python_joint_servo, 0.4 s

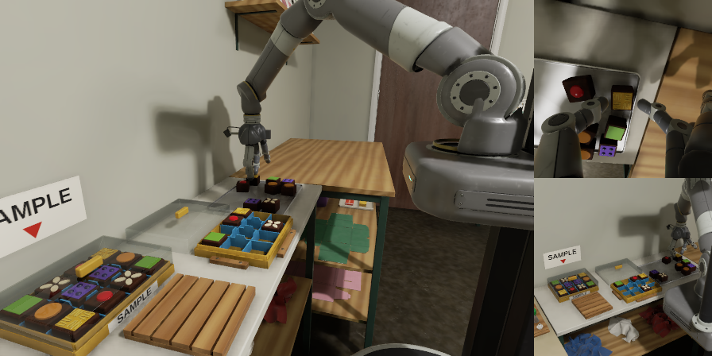R joints 23 50 -9 79 -8 58 34, 631 -326 54, 1 -3 -100, 12 -99 3, 49, tips 0 -37 176, 30 124 157, 0 35 178, -30 122 159. Torso joints 706. Camera 241 657 336, 31 -91 -28, -95 -32 0
arm.servo_j([0.404, 0.881, -0.161, 1.384, -0.141, 1.010, 0.588])
arm.gripper.move(0.049)
arm.move_thumb(0.000, -0.037, 0.176)
arm.move_index(0.030, 0.124, 0.157)
arm.move_middle(0.000, 0.035, 0.178)
arm.move_ring(-0.030, 0.122, 0.159)
torso.move(0.706)

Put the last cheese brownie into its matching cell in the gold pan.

arm.servo_j([0.405, 0.896, -0.159, 1.388, -0.132, 0.984, 0.595])
arm.gripper.move(0.035)
arm.move_thumb(0.000, -0.031, 0.176)
arm.move_middle(0.000, 0.028, 0.178)
arm.move_ring(-0.030, 0.125, 0.156)
